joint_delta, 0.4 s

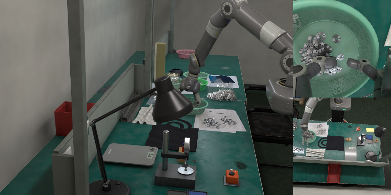R joints 36 54 -8 93 22 30 -63, 547 -396 24, 19 -3 -98, 96 -18 20, 21, tips 0 -23 158, 30 111 168, 0 20 160, -30 112 168. Torso joints 774. Camera 423 1711 779, 15 -94 -32, -99 -17 2

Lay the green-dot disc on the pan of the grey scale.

R494477492508489518503502t500500500i500512490m500501500r500507495
